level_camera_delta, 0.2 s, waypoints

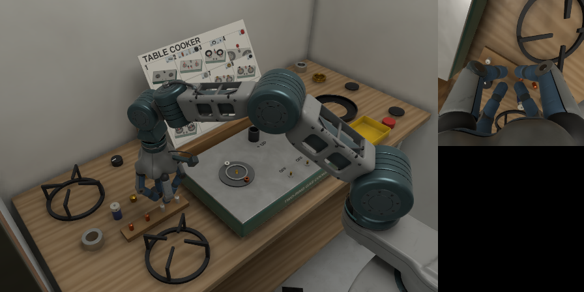R -162 721 681, 1 100 0, -90 1 -44, 24, tips 0 -21 157, 22 0 157, 0 21 158, -22 0 157. Base. Camera 832, -1 64 77, 100 2 0

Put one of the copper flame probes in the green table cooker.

R459514490500502501501t500500500i500500501m500501500r500500501 B500500500
